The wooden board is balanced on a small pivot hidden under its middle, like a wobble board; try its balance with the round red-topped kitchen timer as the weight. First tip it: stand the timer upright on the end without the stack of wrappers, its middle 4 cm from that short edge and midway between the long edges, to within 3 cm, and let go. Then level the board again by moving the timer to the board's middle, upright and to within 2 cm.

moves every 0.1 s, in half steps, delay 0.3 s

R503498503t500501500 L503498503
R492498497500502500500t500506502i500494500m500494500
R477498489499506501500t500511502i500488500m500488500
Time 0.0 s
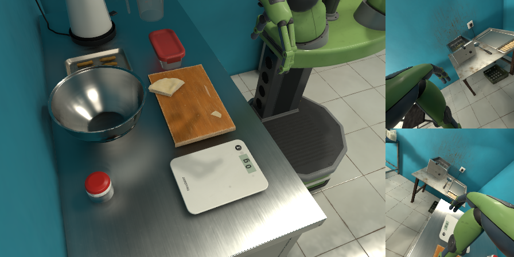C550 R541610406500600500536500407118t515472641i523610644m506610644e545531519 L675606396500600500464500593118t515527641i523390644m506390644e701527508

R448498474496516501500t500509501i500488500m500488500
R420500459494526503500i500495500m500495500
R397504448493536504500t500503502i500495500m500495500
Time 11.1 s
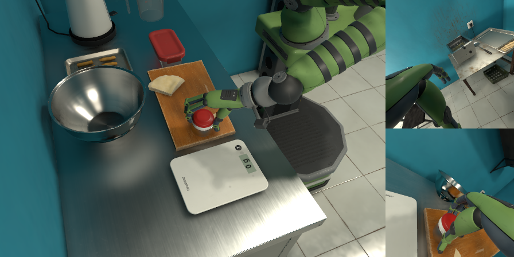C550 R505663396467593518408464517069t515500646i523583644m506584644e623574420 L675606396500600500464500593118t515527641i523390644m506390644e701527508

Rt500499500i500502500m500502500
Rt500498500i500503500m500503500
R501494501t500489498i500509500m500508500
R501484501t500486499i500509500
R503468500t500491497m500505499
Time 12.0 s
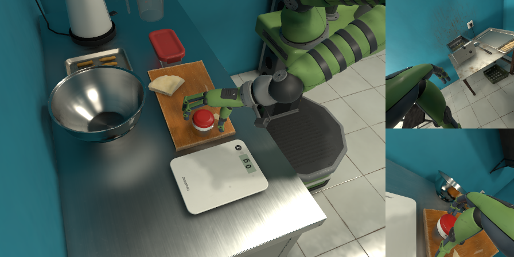C550 R505661396467593518408465517092t515487645i523594644m506594644e623573421 L675606396500600500464500593118t515527641i523390644m506390644e701527508

R528432504
R521452505
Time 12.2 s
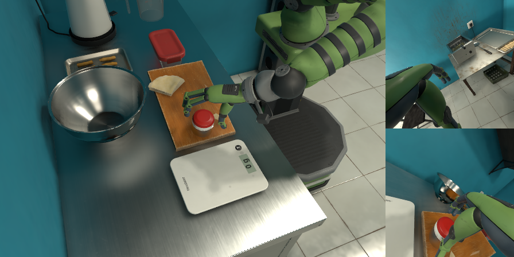C550 R506656395467593518408465517093t515487643i523594644m506594644e624570423 L675606396500600500464500593118t515527641i523390644m506390644e701527508

R514474504
hold
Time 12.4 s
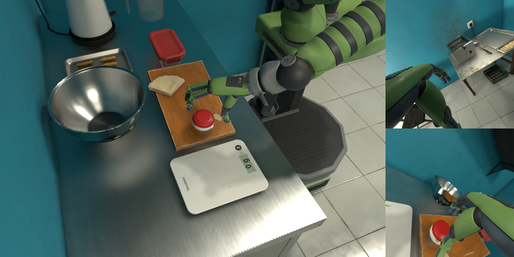C550 R508650395468593518408465517092t515488643i523594644m506594644e625566427 L675606396500600500464500593118t515527641i523390644m506390644e701527508

hold
hold
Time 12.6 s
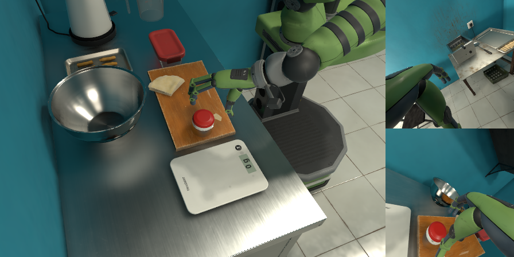C550 R510645395469593518408466517092t515488643i523594644m506594644e626563430 L675606396500600500464500593118t515527641i523390644m506390644e701527508

hold
hold
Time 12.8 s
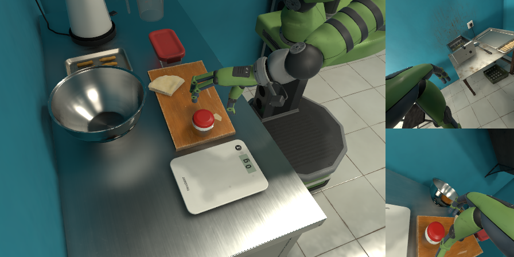C550 R511644395469593518408466517092t515488643i523594644m506594644e627562431 L675606396500600500464500593118t515527641i523390644m506390644e701527508

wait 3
R494512503
R487526501
R479552500
R473570500t500503500i500498499m500497500
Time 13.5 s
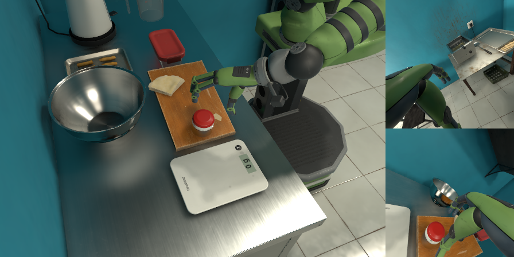C550 R511644395469593518408466517092t515488643i523594644m506594644e627562431 L675606396500600500464500593118t515527641i523390644m506390644e701527508

R474576501t500505501i500496500m500495500
R481570503t500505501i500495500m500495500
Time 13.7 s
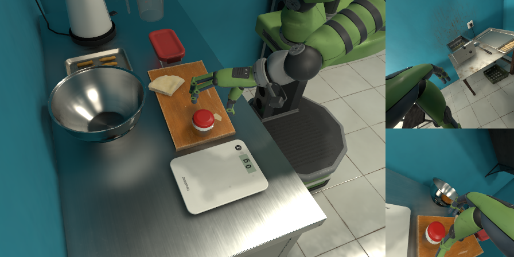C550 R510646395469593518408466517092t515488643i523594644m506594644e626563429 L675606396500600500464500593118t515527641i523390644m506390644e701527508

R490556507i500498500m500499500
R495542507t500507502i499495500m500498500
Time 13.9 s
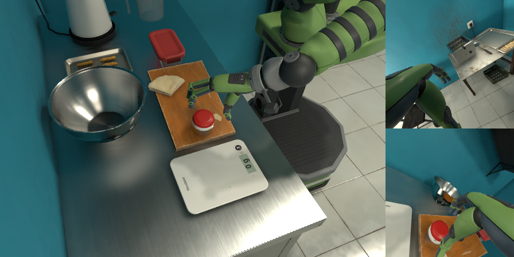C550 R508651395469593518408466517091t515488643i523594644m506594644e625566426 L675606396500600500464500593118t515527641i523390644m506390644e701527508

R498526507t500501500i500498500m500499500
Ri500499500
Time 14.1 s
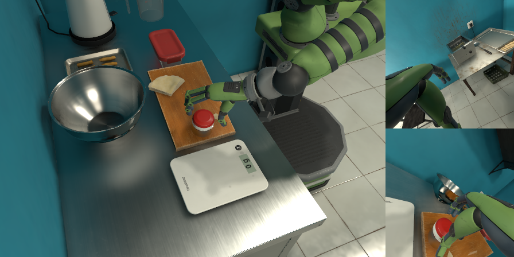C550 R506657395469593518408466517084t515492643i523591644m506590644e623570423 L675606396500600500464500593118t515527641i523390644m506390644e701527508

R500502503499500499500
R500498503i500501500
